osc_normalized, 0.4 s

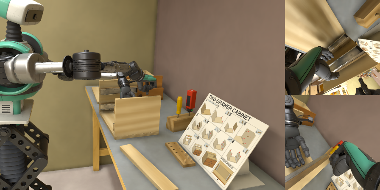R 629 1 244, 26 18 -95, 78 54 32, 0, tips 21 44 80, 17 48 124, 6 43 74, -10 40 66, -22 39 59. L 580 69 164, 5 -100 -1, -3 -1 100, 56, tips 15 -11 124, 21 -83 125, 4 -82 125, -13 -83 122, -27 -85 109. Base. Camera 202 -1263 646, 29 91 -30, 96 -29 5

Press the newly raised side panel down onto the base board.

[0.116, 0.007, -0.077, 0.006, -0.003, -0.010, 1.00, 0.000, 0.000, 0.000, 0.000, 0.000, 0.000, 0.000, 0.000, 0.000, 0.000, 0.000, 0.000, 0.000, 0.000, 0.000, 0.000, 0.000, 0.000, 0.000, 0.000, 0.000, -0.16, 0.000, 0.000, 0.000, 0.000, 0.000, 0.000, 0.000, 0.000, 0.000, 0.000, 0.000, 0.000, 0.000, 0.000, 0.000, 0.000, 0.000, 0.000]
